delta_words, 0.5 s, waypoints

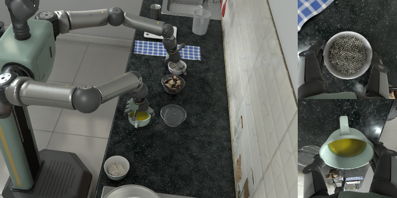R 30 1249 1181, 5 95 30, -98 -1 19, 110, tips 0 -65 145, 23 58 147, 0 62 147, -23 59 147. L 249 1307 1640, 30 93 22, 63 -1 -78, 123, tips 0 70 147, 23 -70 148, 0 -71 148, -23 -71 148. Camera 1345, 4 69 72, 100 -6 0

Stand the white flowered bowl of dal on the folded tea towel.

R right 15 up 1 away 107 tipaway 0 close 15t500520503i500487501m500485502r500487501 L down 1 tipaway 0 open 3t500505498i500498499m500499498r500499499
